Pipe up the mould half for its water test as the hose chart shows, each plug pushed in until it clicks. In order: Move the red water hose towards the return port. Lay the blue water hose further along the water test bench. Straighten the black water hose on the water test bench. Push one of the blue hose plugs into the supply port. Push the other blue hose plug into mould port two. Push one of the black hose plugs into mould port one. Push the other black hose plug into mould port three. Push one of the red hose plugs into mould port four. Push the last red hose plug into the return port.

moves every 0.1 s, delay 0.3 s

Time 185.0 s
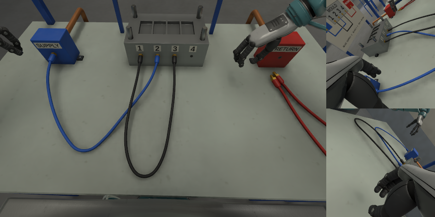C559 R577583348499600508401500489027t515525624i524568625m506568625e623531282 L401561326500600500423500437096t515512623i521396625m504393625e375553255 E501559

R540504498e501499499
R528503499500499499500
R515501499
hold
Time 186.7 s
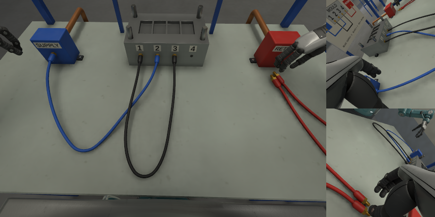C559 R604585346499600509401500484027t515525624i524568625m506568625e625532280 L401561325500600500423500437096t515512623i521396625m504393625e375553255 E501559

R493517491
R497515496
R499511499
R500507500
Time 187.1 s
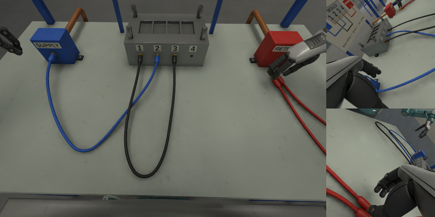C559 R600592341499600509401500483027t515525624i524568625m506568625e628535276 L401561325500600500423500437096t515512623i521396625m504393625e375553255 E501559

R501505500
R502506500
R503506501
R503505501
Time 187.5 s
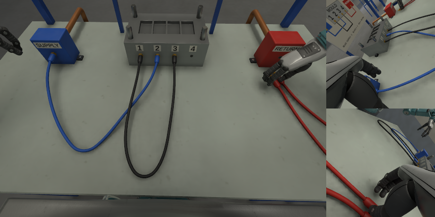C559 R599597341499600509401500483027t515525624i524568625m506568625e628536276 L401561325500600500423500437096t515512623i521396625m504393625e375553255 E501559

R502503500
hold
hold
Rt500504500i500496500m500496500
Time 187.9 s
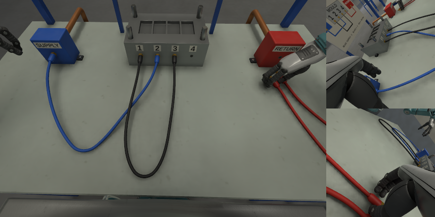C559 R600598341498600509401500483027t515525624i524568625m506568625e627537276 L401561325500600500423500437096t515512623i521396625m504393625e375553255 E501559

hold
Rt500504500i500495500m500496500
Rt500504500i500495500m500496500
Ri500495500m500496501
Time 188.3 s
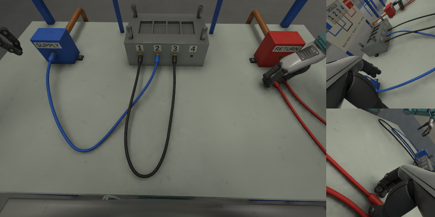C559 R600598341498600509401500483023t515528624i524567625m506565625e628537276 L401561325500600500423500437096t515512623i521396625m504393625e375553255 E501559

Rt500503501i500494500m500496501
R502503500t500498500i500494500m500501500
Ri500493499m500501499
Ri499493499
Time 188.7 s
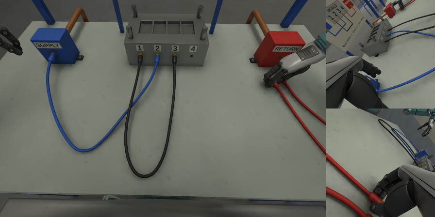C559 R600598341498600509401499483016t515531624i524562626m506561626e628537276 L401561325500600500423500437096t515512623i521396625m504393625e375553255 E501559

Ri499493499
Rt501510498i499496499m500496499
Rt502520495i498493497m500492497
Rt503527491i497489495m499489495
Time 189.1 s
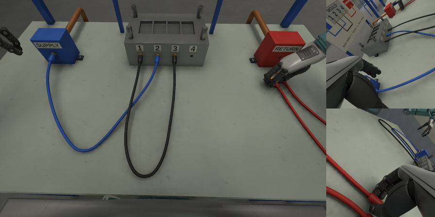C559 R601598341498600509401499483017t515528624i524557626m506562625e628537276 L401561325500600500423500437096t515512623i521396625m504393625e375553255 E501559

Rt503524492i497488495
Rt503523491i497486494m499489495
Rm500490496
hold
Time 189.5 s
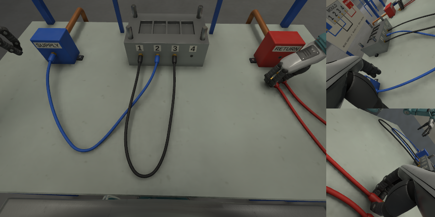C559 R601598341498600509401500483011t514532624i523558626m506560624e628537276 L401561325500600500423500437096t515512623i521396625m504393625e375553255 E501559

hold
hold
hold
hold
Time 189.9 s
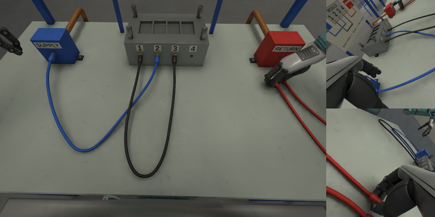C559 R601598341498600509401500483011t514533624i523558625m507559624e628537276 L401561325500600500423500437096t515512623i521396625m504393625e375553255 E501559

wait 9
R497491501
R491480501500500499500
R474478501500502498500t503520493i499488495m499491496e500487501
R457484501500503497500t503516495i499490496m499493497e498488503
R449490501500504497500i499490497e495492508
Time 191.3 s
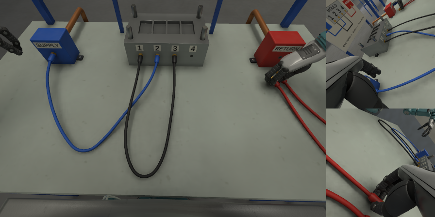C559 R599594341499600509401500483011t514533624i523558625m507559624e628536275 L401561325500600500423500437096t515512623i521396625m504393625e375553254 E501559

R448494502499504497500e492494510
R448495501499504498500e488495516
R447495501500504498500t503519494i497490496m499492497e486493517
R448495501500504498500t503518494e483492519
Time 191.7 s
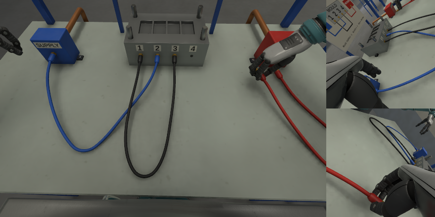C559 R579590342504600509401505489012t514532624i525557626m506559624e626532279 L401561325500600500423500437096t515512623i521396625m504393625e375553254 E501559

R448494501499504498500e479493522
R448496501499504497500t503521493i498489496e476491522
R448496502500504497500t503517495i499491497m500493498e473491523
R448495502500504498500t503518494i499490496m500493497e469490523
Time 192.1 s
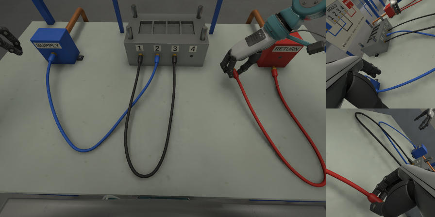C559 R556587342508599507401509494012t514532624i523557626m506559624e618529287 L401561325500600500423500437096t515512623i521396625m504393625e375553255 E501559

R451497503499504498500t503521493i498489496m500491496e467492522
R464500508t503517495i498491497m499492497e471496518
R478504510500501499500t503520493i497490496m499492496
R490503507500501500500t504522492i497489496m499490496
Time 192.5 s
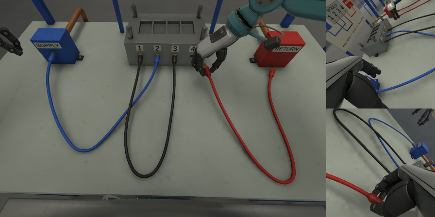C559 R534586343513599506401513500011t514532624i525557626m507560625e605524297 L401561325500600500423500437096t515512623i521396625m504393625e375553255 E501559

Rt504524491i497488495m499489495
Rt504521493i498489496m499491496
Rt503517494i499491496m500493497
hold
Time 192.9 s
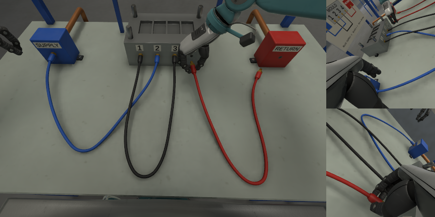C559 R528587346514599505401514501011t514532624i524557626m506559625e599524300 L401561325500600500423500437096t515512623i521396625m504393625e375553255 E501559

Ri498491497
R500500501i498492497
R501501504500502500500
R501502508500504500500
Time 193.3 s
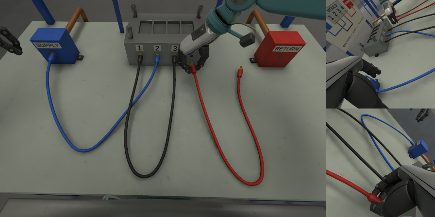C559 R528587345514599505401514501012t514531624i525557625m507559625e599524300 L401561325500600500423500437096t515512623i521396625m504393625e375553255 E501559

R501503513500505500500
R501503516500505500500
R500502515500504500500t503518494i497491497
R500501511t504521493i497489496m499491496
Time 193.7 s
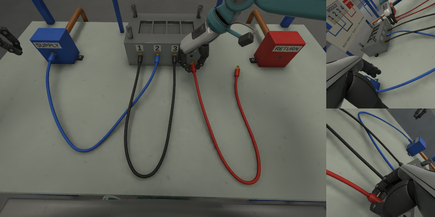C559 R529588349514599505401514506012t514532624i525557625m507559625e598525301 L401561325500600500423500437096t515512623i521396625m504393625e375553255 E501559

R500500508t503518494i498490497m499492497
R501500506t503517495i498491497m499493497
R500500505
R500499504
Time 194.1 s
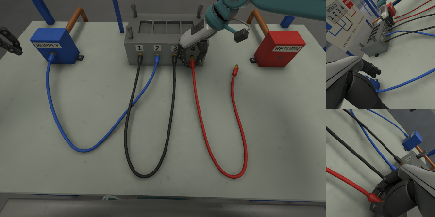C559 R529588354514599504401514509012t515532624i524557626m506559625e595527302 L401561325500600500423500437096t515512623i521396625m504393625e375553255 E501559

R500499503t503518494i498490496
Rt503521493i498489496m499491496
Rt503523492i498488495m499490496
Rt503524491i498487495m500490495
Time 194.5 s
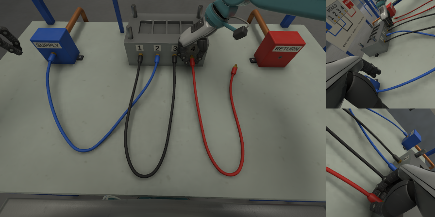C559 R529588356514599504401514509012t515532624i524557626m506559625e594527303 L401561325500600500423500437096t515512623i521396625m504393625e375553255 E501559

hold
Rt503525490i497487495m500489495
R501500503t505537482i495481492m498484492
R501500506t505540479i494479490m498482490
R500500508t505541479i494478490m499480490
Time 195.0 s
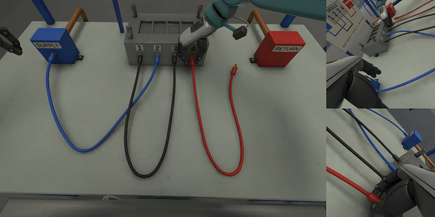C559 R529588356514599504401514509011t515532624i525557626m507559624e594527303 L401561325500600500423500437096t515512623i521396625m504393625e375553255 E501559

R501500508t504537482i493480491m501482491
R501500504t501518494i497491497m501492497
R501500502t500499500i502500500m500501500
R501501500t499499500i502500500m499501500
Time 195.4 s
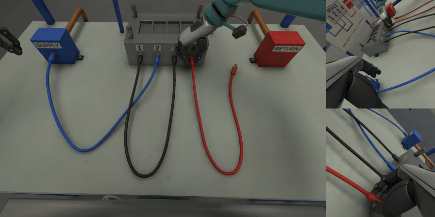C559 R529588357514599504401514509010t516533624i525557626m504558624e592528304 L401561325500600500423500437096t515512623i521396625m504393625e375553255 E501559

R501501497t499499500i501501500m499502500
R501502493500499499500t499499499i500502499m499502499
R500502489500498500500t500497499i500504499m499504499
R499502485500497500500m500503500e508497496
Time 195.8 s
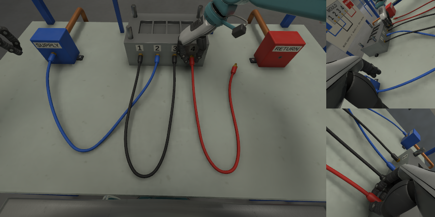C559 R529588357514599504401514509015t516530625i527559626m505560625e593528303 L401561325500600500423500437096t515512623i521396625m504393625e375553255 E501559

R498503481500496500500t500501500i498499500m502502501e508495496
R499503482499496500500t500504501i497494500m503498501
R499502487499497500500m502497501
R499501493500498500500t499504500i499494499m501496500
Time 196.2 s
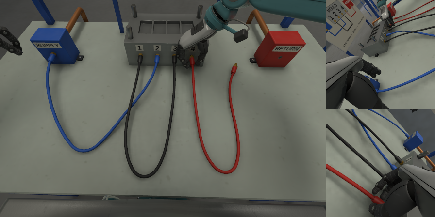C559 R528589352514599505401514506021t516528624i526562625m504564624e596527302 L401561325500600500423500437096t515512623i521396625m504393625e375553254 E501559

R500500499t499505500i500494500m500495500
R500500502t500505500m500495500
Rt500505500i500495500m500495500
R500500503t500507500i500493499m500495500
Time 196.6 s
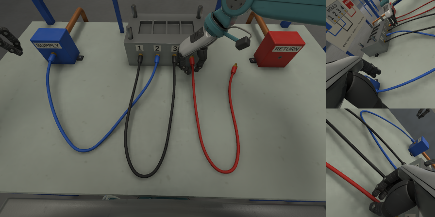C559 R528590347514599505401514502011t515532624i524555625m506561625e598527301 L401561325500600500423500437096t515512623i521396625m504393625e375553255 E501559

R500499504t500503499m500495500
R500499504i499497499m500495500
R500498504t499504498m500495500
R501497505m500494500
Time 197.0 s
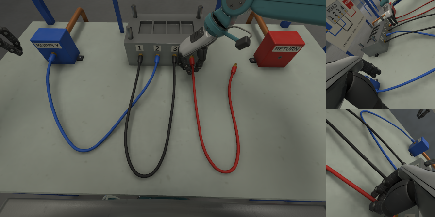C559 R528590348514599505401514502006t516532626i526552626m506555625e597527301 L401561325500600500423500437096t515512623i521396625m504393625e375553255 E501559

R501497506t500518495i497492497m499495497
R501497508t501534487i495485493m498489492
R501498509t504547476i492479489m497482487
R500499511t505548474i493477488m499480486
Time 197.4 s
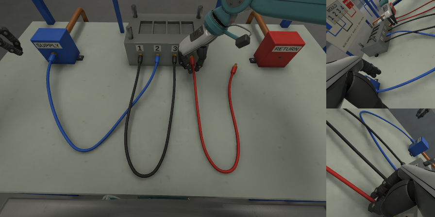C559 R528589348514599505401514502005t517529626i524550626m507550626e597527302 L401561325500600500423500437096t515512623i521396625m504393625e375553255 E501559

R500499512
R501499513m498480487
R502498514
R501499514
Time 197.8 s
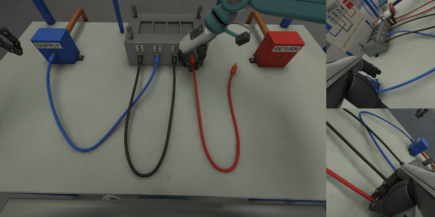C559 R528589350514599504401514502004t517532625i524550626m507551626e595527303 L401561326500600500423500437096t515512623i521396625m504393625e375553255 E501559

R501499515
hold
hold
hold
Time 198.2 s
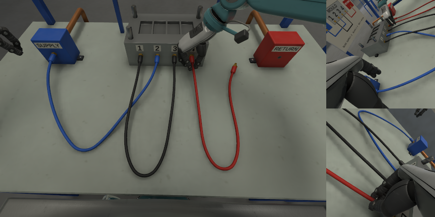C558 R528589352515599503401514501004t517532625i524550626m507552626e594528304 L401561326500600501423500437096t515512623i521396625m504393625e375553255 E501559

R502498507
R502498500
R501498499
R501498499t504546476i492477488
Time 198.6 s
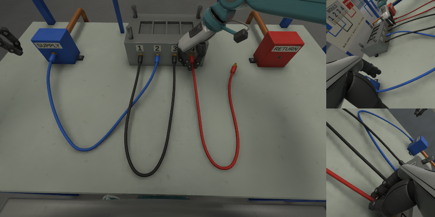C558 R528589351515599504401514502004t517532625i524550626m507552626e595528303 L401561326500600500423500437096t515512623i521396625m504393625e375553255 E501559

Rt502537483i495485493m498487491
R500499500t499516494i499500498m499500496
Rt498500499i500510500m499510499
Rt497497499i500513500m498511500
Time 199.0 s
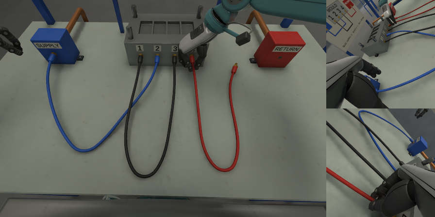C559 R528589349514599505401514502004t518533625i524551626m507552626e597527302 L401561325500600500423500437096t515512623i521396625m504393625e375553255 E501559

Rt497496500i499511499m499509501
Rt497497500i499504500m500503501
Rt499499500
R500499500t500497500i500501500m500502500e499496500
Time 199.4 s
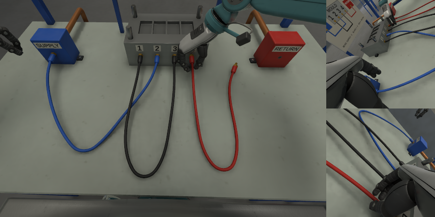C559 R528589349514599505401514502017t515532624i524563626m506563625e597527302 L401561325500600500423500437096t515512623i521396625m504393625e375553255 E501559

R499493500t501495500i500504500m500505500e499494500
R498486500e498490500
R498479500e498489500
R498474501e498488499
